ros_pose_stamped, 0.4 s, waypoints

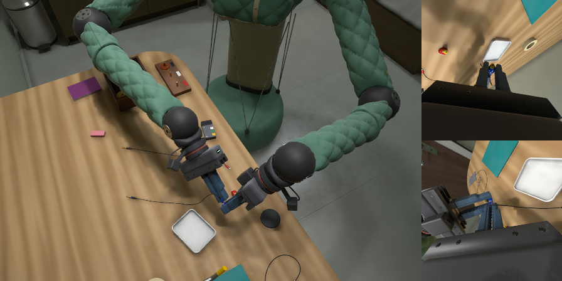R 944 188 879, 45 70 -56, 29 -70 -65, 4. L 962 211 875, 39 -54 -74, 83 -13 53, 15. Camera 1261 279 1592, -54 -20 -82, -36 93 0
right_pose: {position: {x: 0.9437, y: 0.1876, z: 0.8789}, orientation: {x: -0.881, y: -0.048, z: -0.275, w: 0.381}}
right_gripper: {position: 0.0040}
left_pose: {position: {x: 0.9616, y: 0.2113, z: 0.8746}, orientation: {x: 0.753, y: 0.552, z: -0.005, w: 0.358}}
left_gripper: {position: 0.0153}

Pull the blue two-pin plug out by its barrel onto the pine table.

right_pose: {position: {x: 0.9310, y: 0.1753, z: 0.8871}, orientation: {x: -0.881, y: -0.049, z: -0.274, w: 0.382}}
right_gripper: {position: 0.0047}
left_pose: {position: {x: 0.9612, y: 0.2115, z: 0.8742}, orientation: {x: 0.751, y: 0.555, z: -0.005, w: 0.359}}
left_gripper: {position: 0.0107}
